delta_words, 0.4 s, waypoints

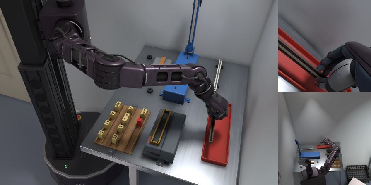R 267 696 621, 0 100 0, 96 0 -29, 9, tips 13 28 104, 20 49 105, 5 50 105, -8 34 48, -18 34 44. Base. Camera 778, 0 68 73, 100 0 0

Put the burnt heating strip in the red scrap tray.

R right 20 down 32 near 7 tipaway 0 close 9t501509497i498494498m500495498r500500500l500500500 B500500500
